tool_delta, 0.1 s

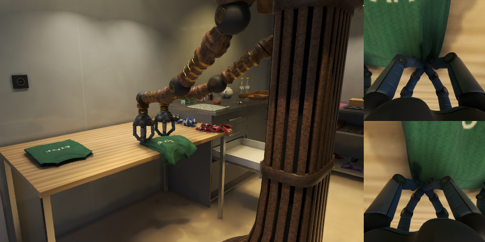R -120 500 1733, 0 100 1, -100 0 -2, 5, tips 0 -13 171, 6 -1 167, 0 11 170, -9 0 168. L -248 500 1607, -1 100 0, 2 0 -100, 4, tips 0 15 171, 12 -1 169, 0 -9 169, -8 2 168. Base. Camera 1319, 0 22 98, 100 0 0

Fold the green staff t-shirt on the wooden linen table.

R502498502500500500495t500516490i481501487m500477483r522500484 L502503503500500500496t500484490i477501483m500522483r520499484 B500500500
